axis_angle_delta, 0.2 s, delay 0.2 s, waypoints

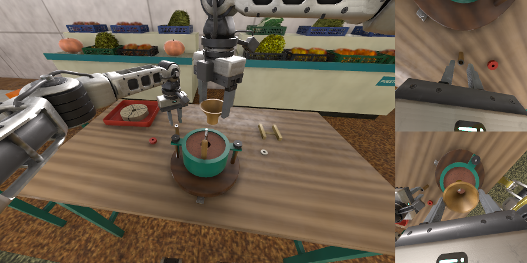R 436 -18 259, 0 0 -100, -75 -66 0, 76. L 586 131 91, 0 0 -100, -51 86 0, 29. Base. Head 3 41. Camera 124 5 440, 75 5 -66, 6 -100 0

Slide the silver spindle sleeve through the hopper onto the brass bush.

right position: 0.0 1.5 -1.7; rotation: 0.52 -0.19 0.84 0.2; gripper: 6.6
left position: 0.0 0.1 0.1; rotation: 0.18 -0.39 -0.90 0.5
base: -0.1 0.0 0.0
head: 0.0 -0.8
